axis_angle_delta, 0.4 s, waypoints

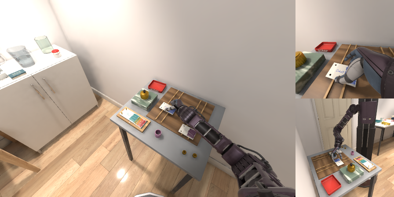R 577 -223 821, 51 50 -70, 70 -71 0, 37, tips 12 5 105, 13 73 105, 5 37 62, -8 34 55, -18 33 50. Base. Head -10 47. Camera 130 -16 1387, 68 -12 -73, -17 -99 0

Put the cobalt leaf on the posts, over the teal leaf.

position: 0.0 0.0 -1.6; rotation: -0.02 -0.67 -0.75 0.6; gripper: 3.1; thumb: 0.0 0.4 0.0; index: 0.0 -0.7 0.0; middle: 0.0 0.0 0.0; ring: 0.0 0.0 0.0; little: 0.0 0.0 0.0
base: 0.0 0.0 0.0
